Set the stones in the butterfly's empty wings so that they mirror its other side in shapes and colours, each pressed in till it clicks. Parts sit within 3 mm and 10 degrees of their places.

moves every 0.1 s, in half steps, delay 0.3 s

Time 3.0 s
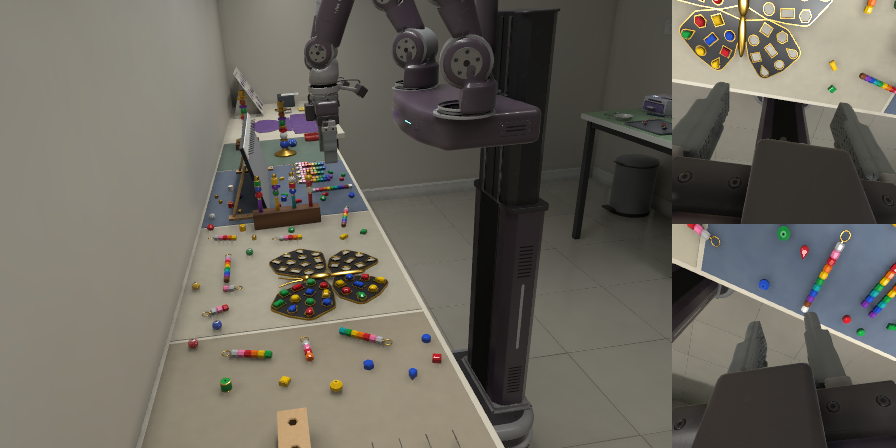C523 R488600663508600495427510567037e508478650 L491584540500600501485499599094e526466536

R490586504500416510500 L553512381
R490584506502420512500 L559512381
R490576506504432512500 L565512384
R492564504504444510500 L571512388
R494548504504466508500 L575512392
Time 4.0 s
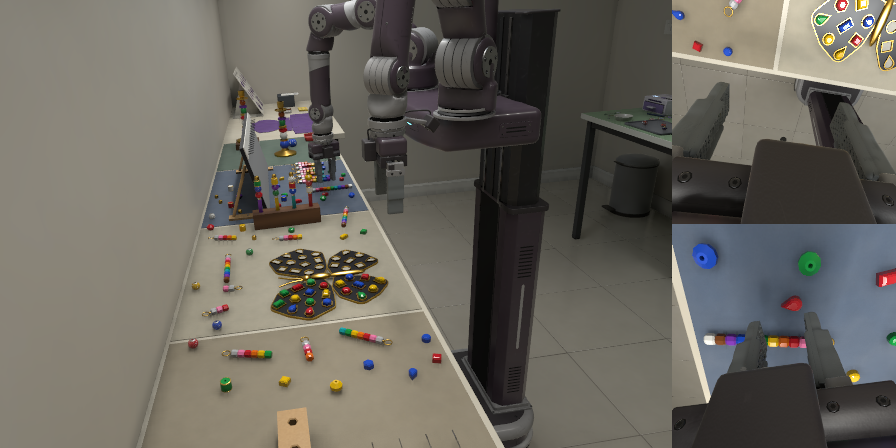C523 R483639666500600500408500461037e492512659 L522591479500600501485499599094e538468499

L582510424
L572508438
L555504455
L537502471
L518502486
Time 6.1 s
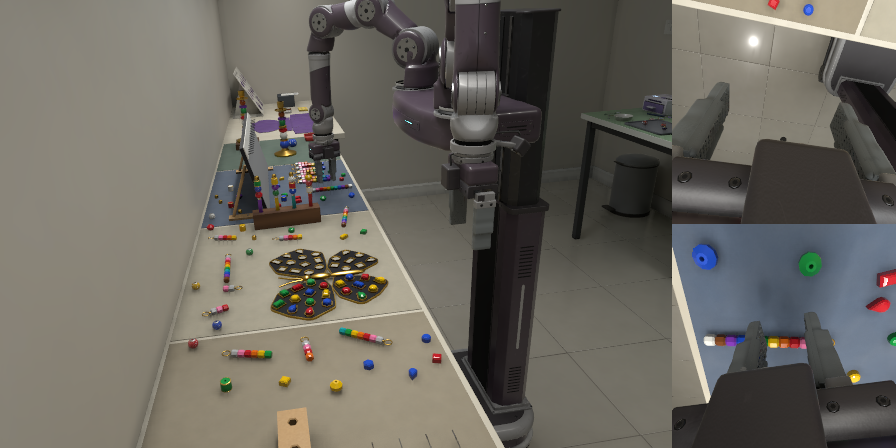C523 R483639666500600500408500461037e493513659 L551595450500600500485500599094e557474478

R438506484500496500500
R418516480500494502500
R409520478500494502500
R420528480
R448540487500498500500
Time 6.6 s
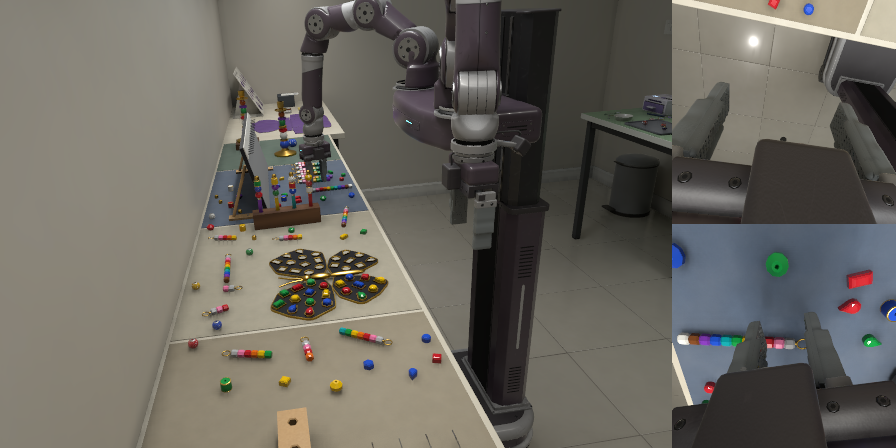C523 R473639663500600500409500459037e489514656 L552595450500600500485500599094e557474479

R476540493
R494532498
R500520500
hold
hold
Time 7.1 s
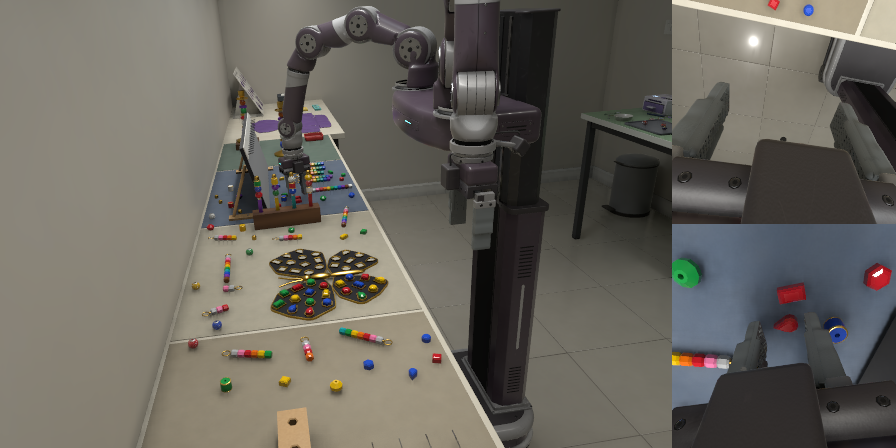C523 R458648660501600500410501457037e482526649 L551595450500600500485500599094e557474479

hold
R502498502500498502483
hold
hold
hold
R502488500
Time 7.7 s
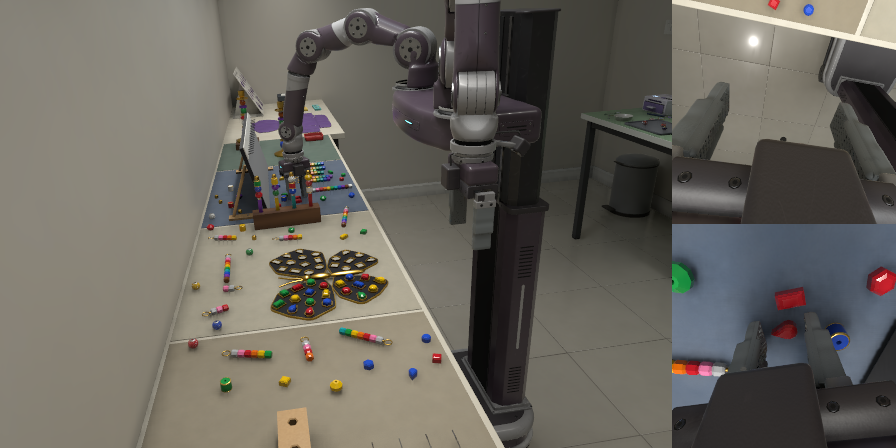C523 R458650660500600500410500456029e482528649 L551595450500600500485500599094e557474478

R502470500
R502446490500504500500
R505424474500508500500
R507410452498512498500
R510404432498518498500
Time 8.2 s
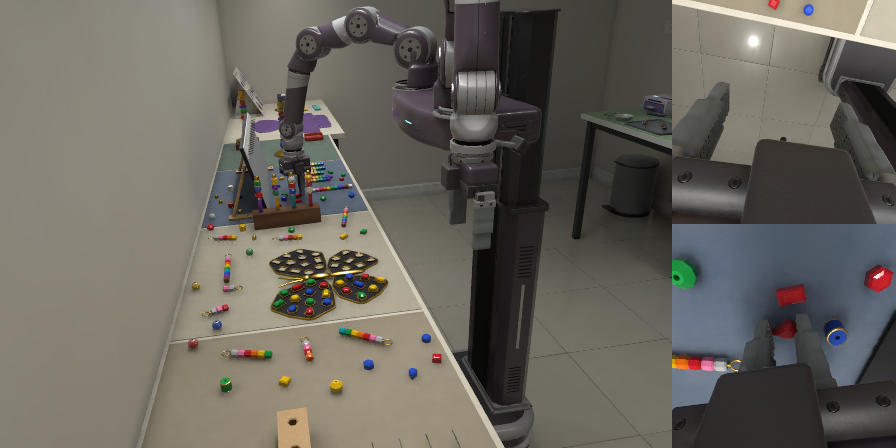C523 R458647660499600501410500456023e482525649 L551595450500600500485500599094e557474479

R510406420500526500500
R512408416500530500500
R512410416498534498500
R512410414498536498500
R512424408498542498500
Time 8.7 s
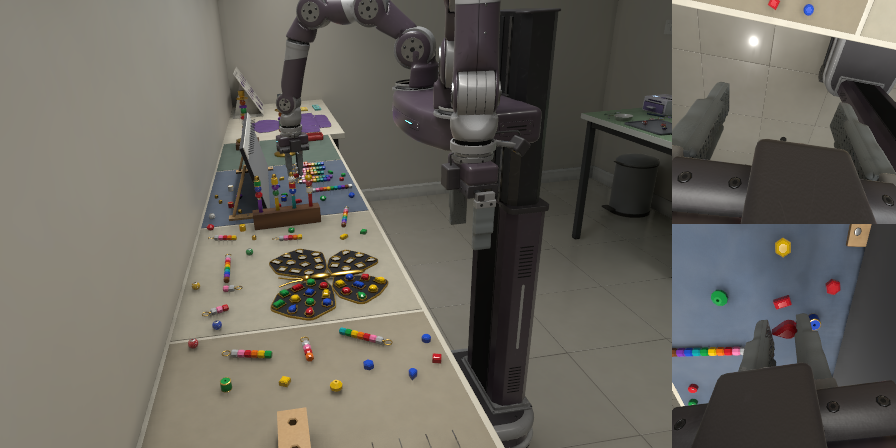C523 R459624646499600501405499470023e486503638 L551595450500600500485500599094e557474479

R515444394498552498500
R517466384498558498500
R515486380498562500500
R515508380498562500500
R515530384498560498500
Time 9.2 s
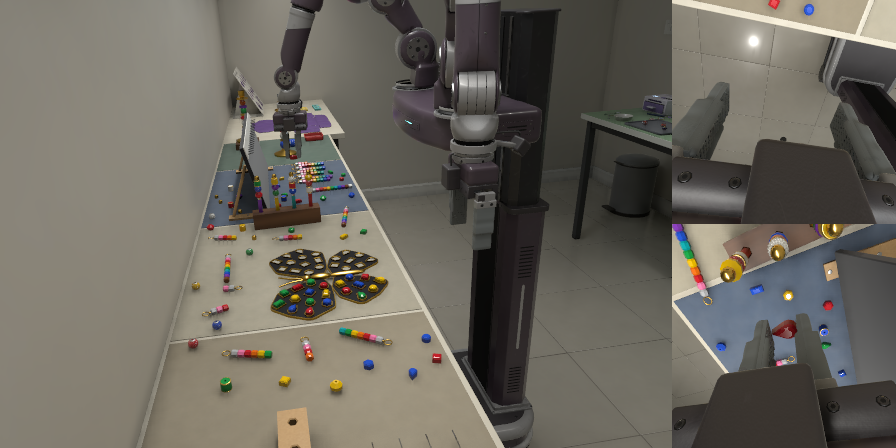C523 R462603621499600501400499507023e494484621 L552595450500600500485500599094e557474479

R515552392498556498500
R514570402498548500500
R512582410498542500500
R512586414496538502500
R514588416498532502500
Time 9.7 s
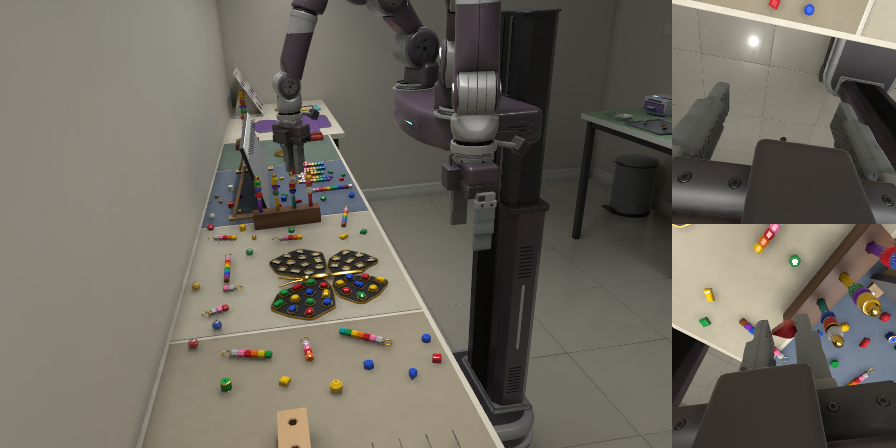C523 R465608590500600501419499559023e495489600 L552595449500600500485500599094e557474479

R514586418498528500500
R512580424498524500500
R510568436498520502500
R507556458498512502500
R504542480
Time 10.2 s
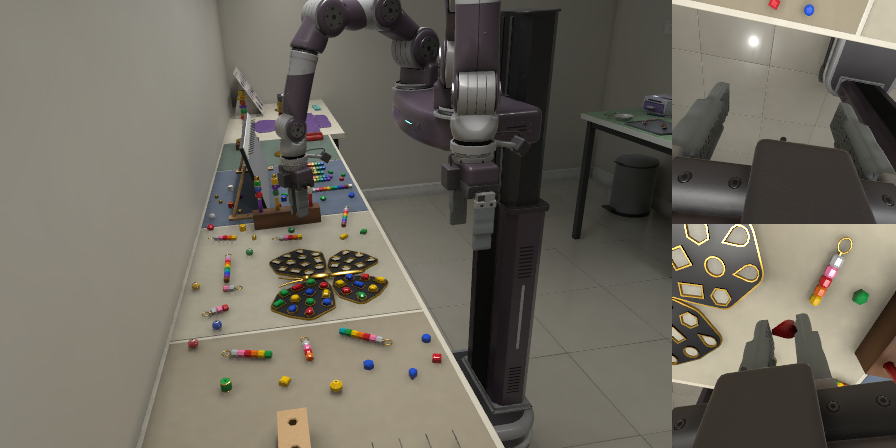C523 R468631566500600501443499582023e493510582 L552595449500600500485500599094e557474479

R502528496
hold
hold
hold
hold
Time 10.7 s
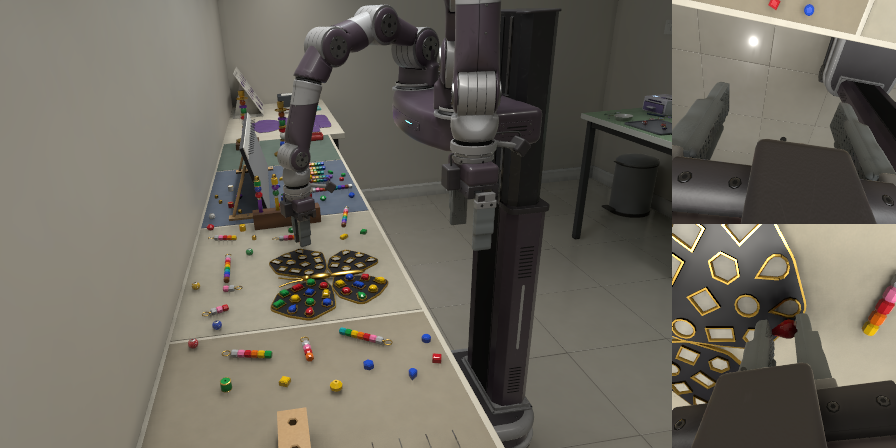C523 R469645556500600501451499587023e494525575 L552595449500600500485500599094e557474479

hold
R496500500
R490500500
R490500500498502500500
R492498500
hold
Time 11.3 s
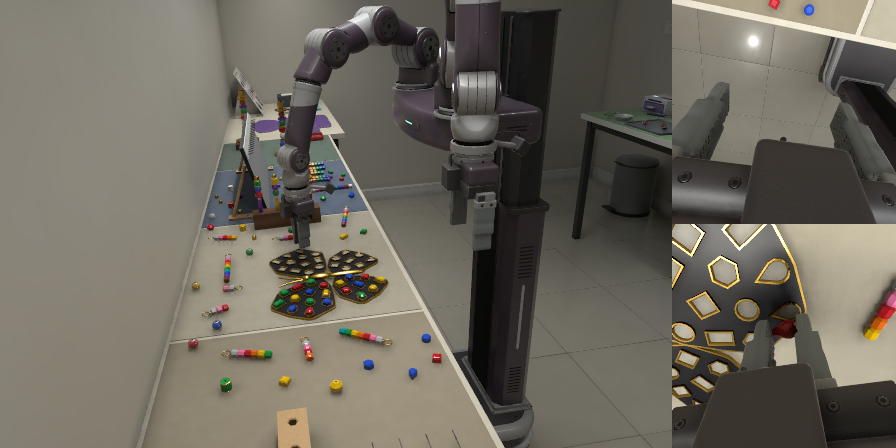C523 R468645556500600501451499587023e494525575 L552595449500600500485500599094e557474479

hold
hold
R500504502
R500512504500498500500
R500514504
R502510502
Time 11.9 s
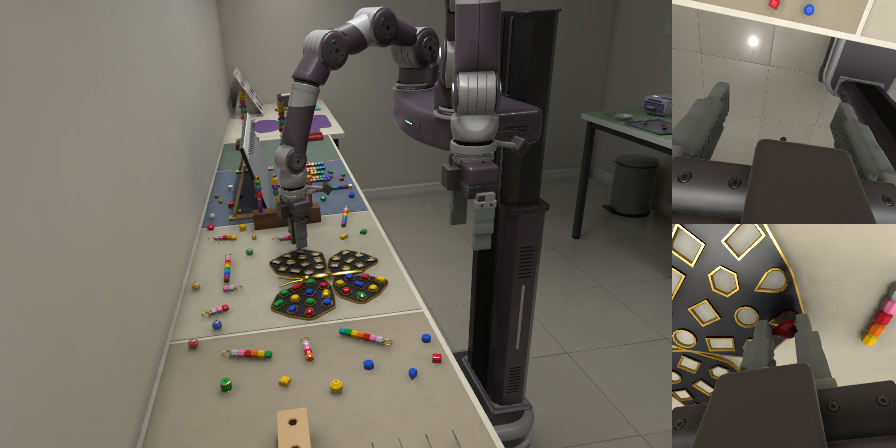C523 R467645556500600500452500587023e493526575 L552595449500600500485500599094e557474479

R502506502
R502506502
hold
hold
hold
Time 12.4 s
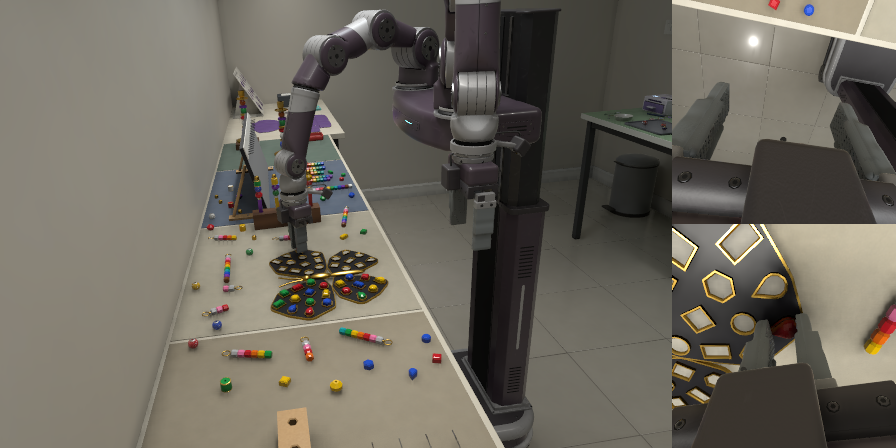C523 R467648556500600500451500587023e493529575 L551595449500600500485500599094e557474479

R502500502500500500506
hold
hold
hold
R502492502
R502484502
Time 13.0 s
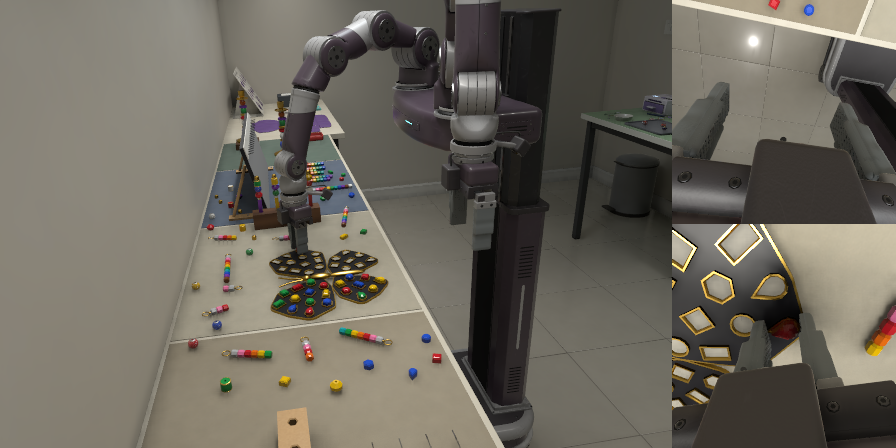C523 R467649556500600500451500587029e492530575 L551595449500600500485500599094e557474479

R506482494
R515488478
R517496476
R510504486
R504512496
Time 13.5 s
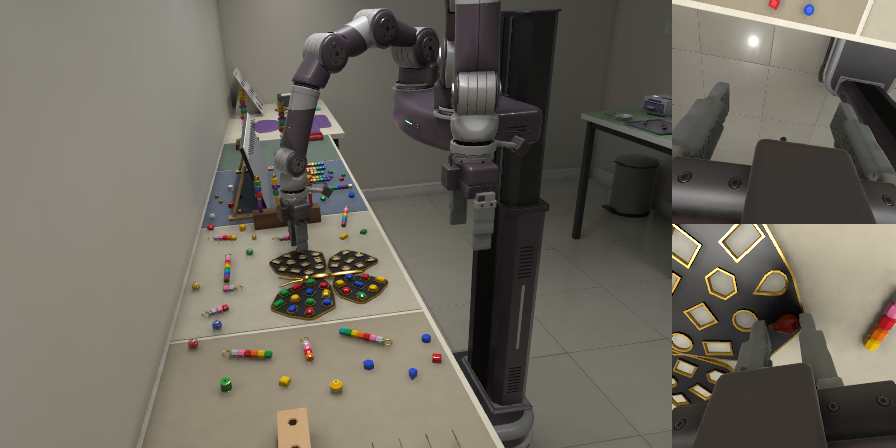C523 R467646555500600500451500587029e493528575 L552595449500600500485500599094e557474479

R502522500
R502526504
R502526504
R502518504
R502506504
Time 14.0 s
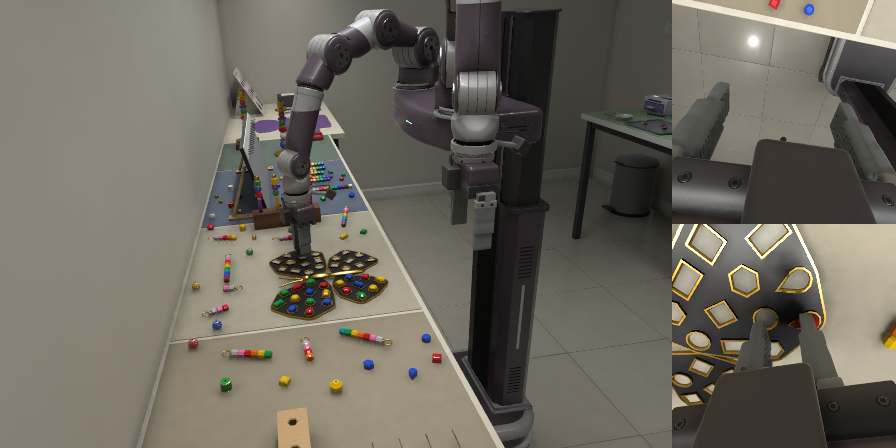C523 R469647551500600500451499587029e495529572 L552595450500600500485500599094e557474479

R502500502
R502498502
hold
hold
hold
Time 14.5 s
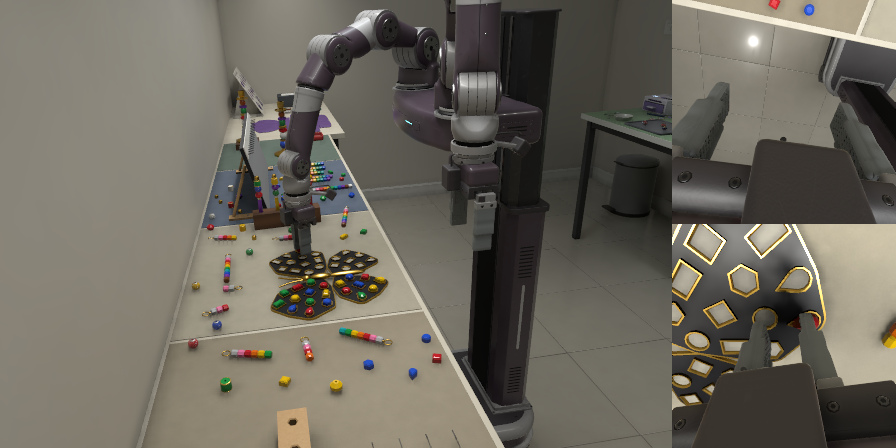C523 R469647551500600501451499587029e495529572 L551595449500600500485500599094e557474479

hold
hold
R502500504
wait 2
R502482504
R500462512500506500500
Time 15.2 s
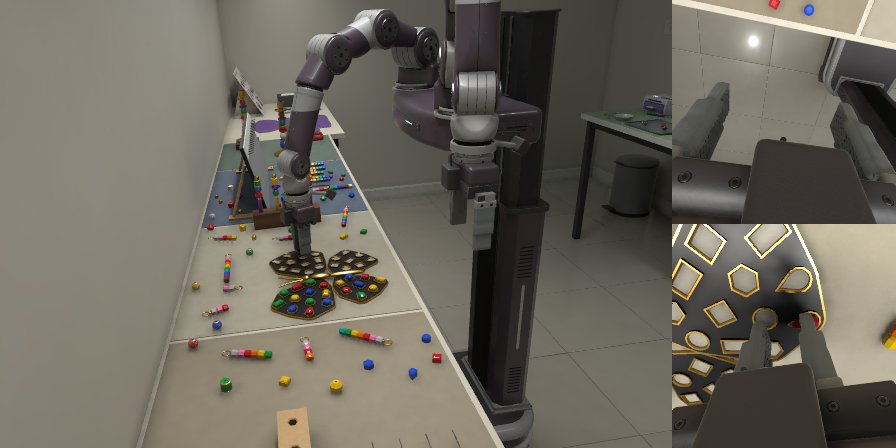C523 R469647551500600500451500587029e495529573 L552595449500600500485500599094e557474479

R489454542500528500500
R480458578500552500500
R476472593500570500500
R476484597500582500500
R476494597502588500500
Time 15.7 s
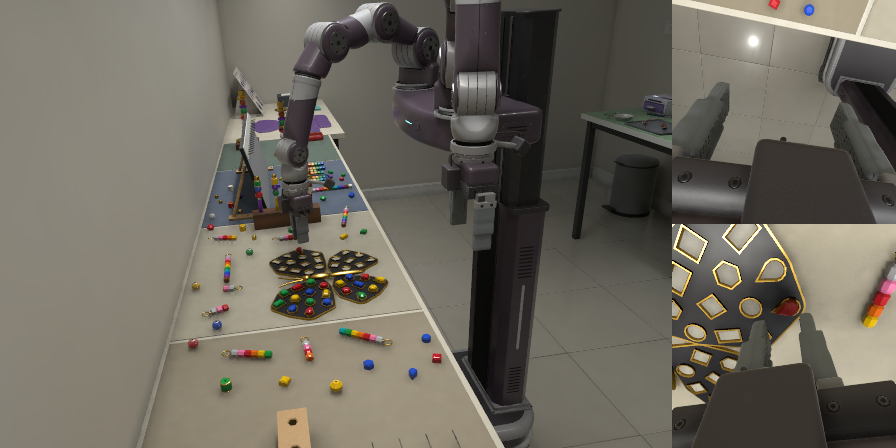C523 R468640558500600500464500593029e494522575 L552595449500600500485500599094e557474479

R476500593502586500500 L502498502
R478506589502572500500
R480508580502556500500
R487516552500534502500
R493520526500514502500
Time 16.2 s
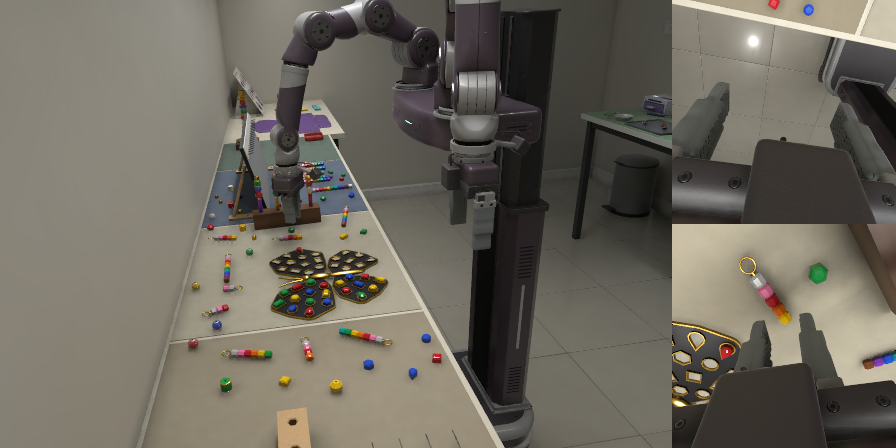C523 R461637583500600500537500593029e486516591 L551595450500600500485500599094e557474479

R500514510
hold
hold
hold
R502516500500502500500
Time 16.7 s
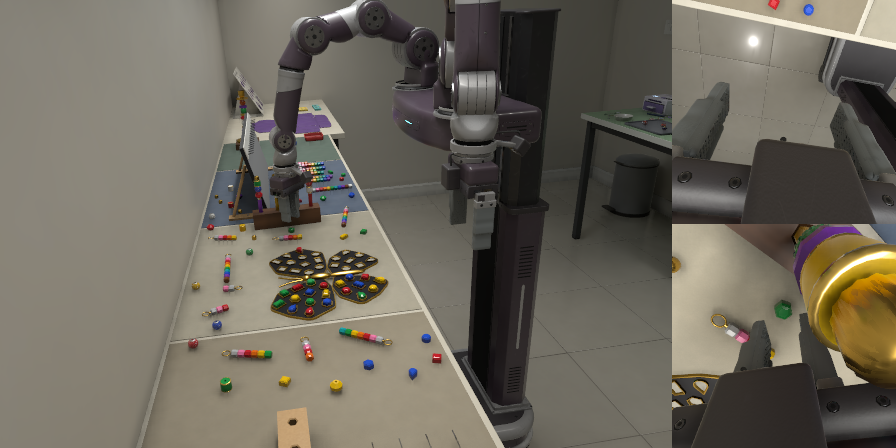C523 R459641592500600500556500583029e483519599 L551595450500600500485500599094e557474479

R502532500
R504536500500502500500
R502532500
R502524502
R502512502
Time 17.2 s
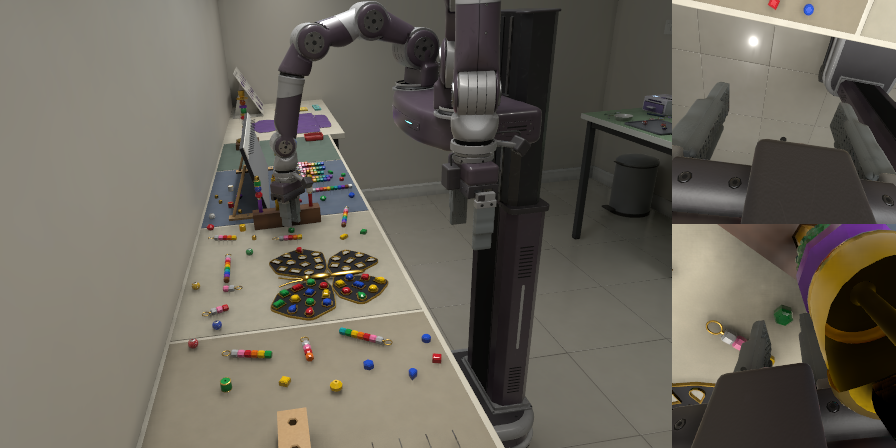C523 R459646592500600500557500582029e482522599 L552595450500600500485500599094e557474479

R502504502
hold
hold
hold
R500498502500500500471
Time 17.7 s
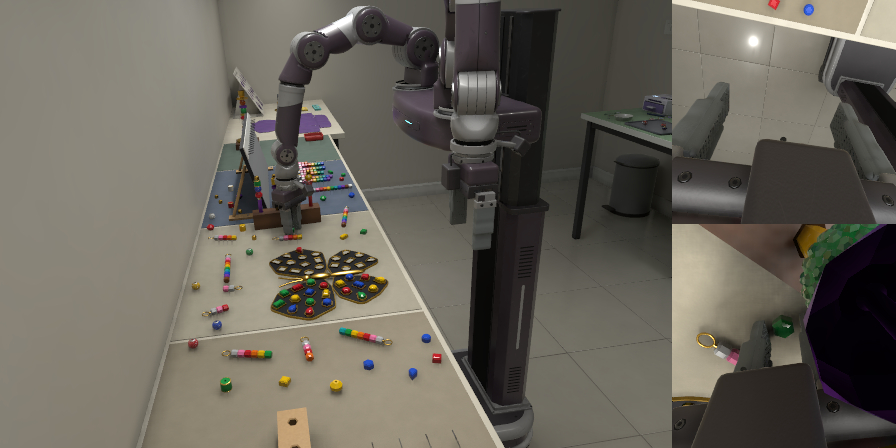C523 R459651592500600500557500582029e482528599 L552595450500600500485500599094e557474479

hold
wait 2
R502488502
R502472502
R506454486500490500500
R513442458500472500500
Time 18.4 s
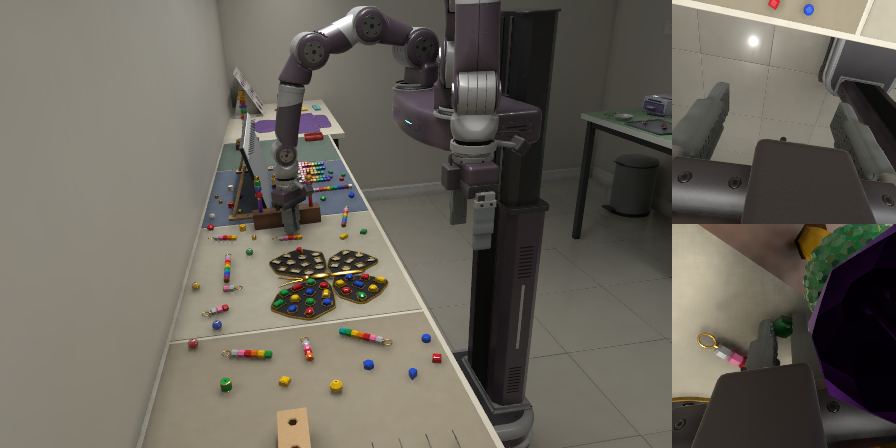C523 R459650592500600500557500582017e482528599 L552595450500600500485500599094e557474479

R518446434500450500500
R522466421500430498500
R522482419500418498500
R520490422498414498500
R520494428498414498500
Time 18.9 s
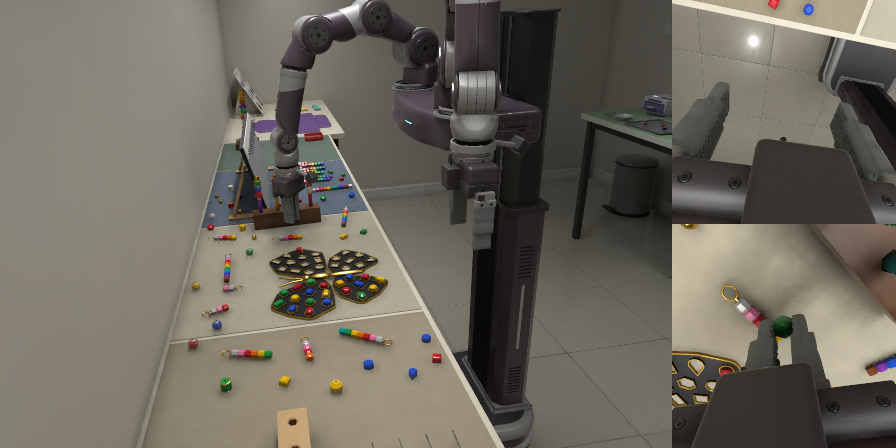C523 R461639584499600500539500592017e485517593 L552595450500600500485500599094e557474479

R520496434498414500500
R518498434498414500500
R518500434500414500500
R520504432500414500500
R518504430498414500500
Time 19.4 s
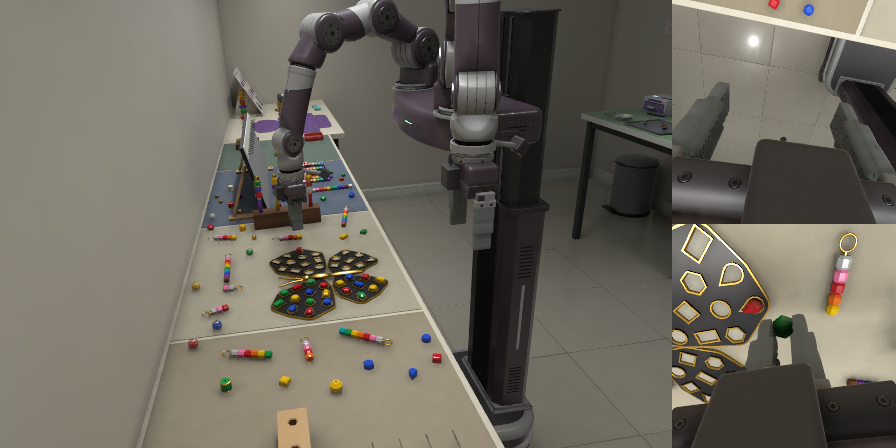C523 R466636563500600500462500592017e492517580 L551595450500600500485500599094e557474479

R520508428498416498500
R522512425498418500500
R522518425498426500500
R520522428498440500500
R515524446498460500500
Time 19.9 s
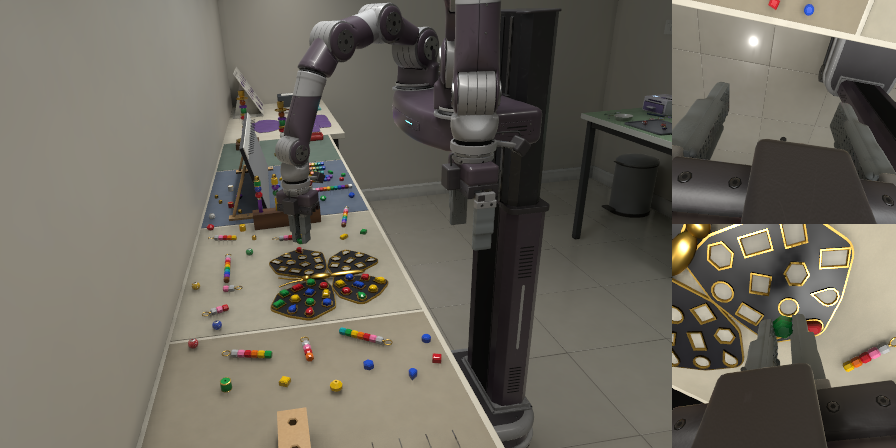C523 R470638543500600501407500536017e498522569 L552595449500600500485500599094e557474479

R509526474498480500500
R502522496
hold
hold
hold
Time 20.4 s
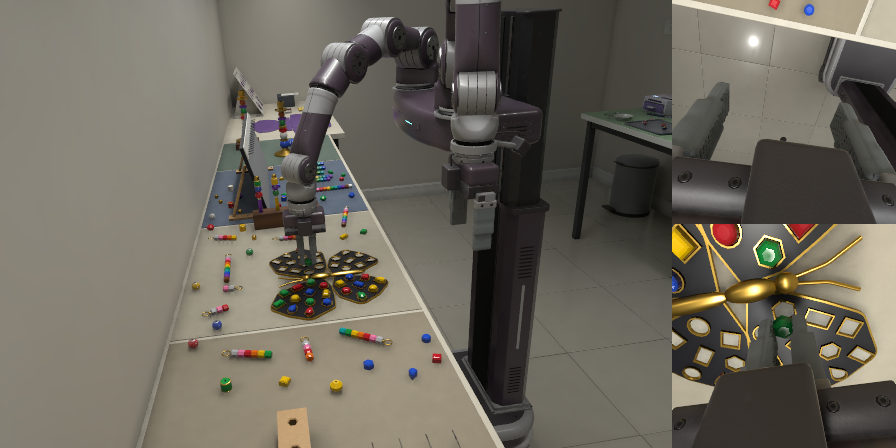C523 R474644527500600501401500489017e503534562 L552595449500600500485500599094e557474479

hold
R500506500
R500512498
R500512500
R500510502
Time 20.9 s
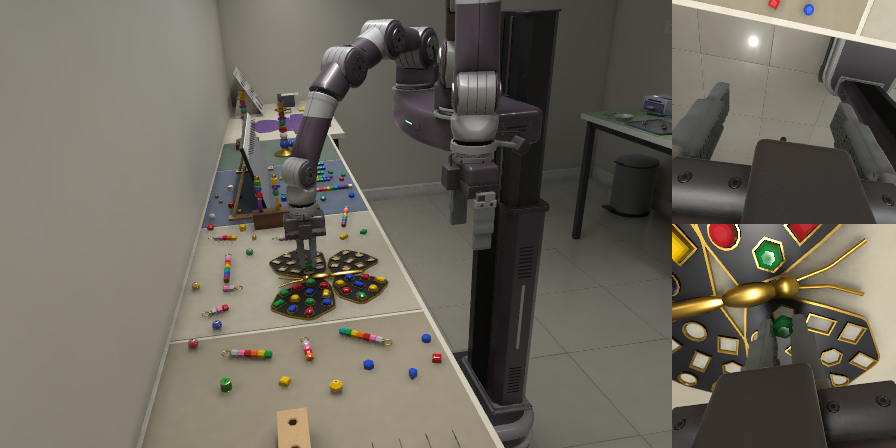C523 R474646527500600500401500489017e503535562 L552595449500600500485500599094e557474479

R502508502
R502504502
R502502502
hold
hold
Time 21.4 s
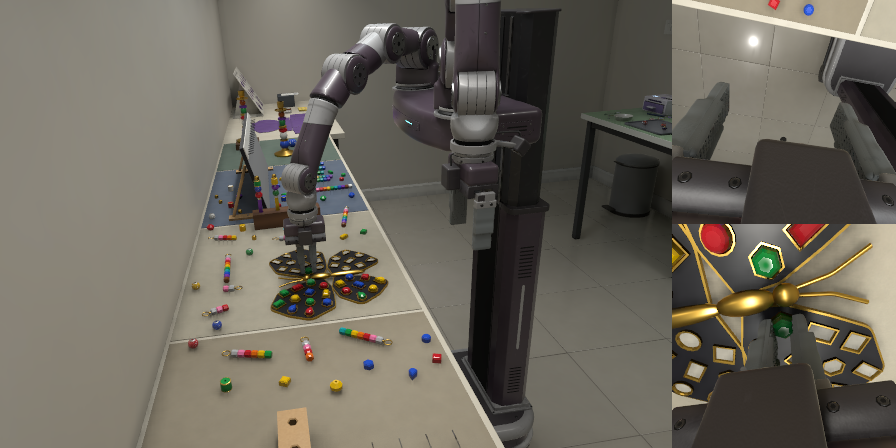C523 R474649527500600500401500489017e503539562 L552595450500600500485500599094e557474479

R502502502500500500510
R502502502500500500506
hold
hold
R502492502
R502480502
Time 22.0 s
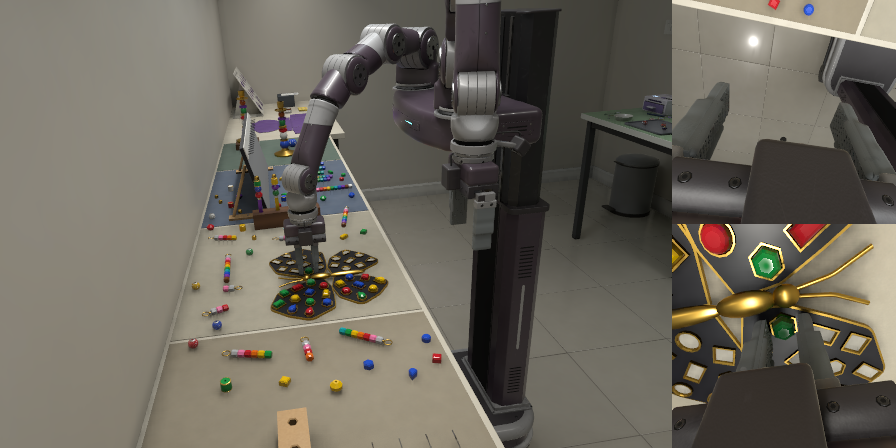C523 R474649527500600500401500489022e504540562 L552595450500600500485500599094e557474479

R510478500
R524486499
R528496501
R518502500
R508512502
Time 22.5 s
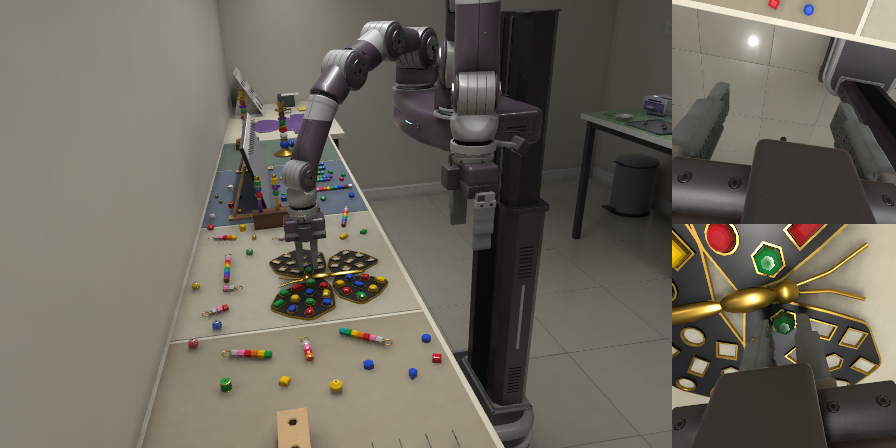C523 R475647527500600500401500489023e504536562 L551595450500600500485500599094e557474479

R502526502
R502528504
R502528504
R502520504
R502508504
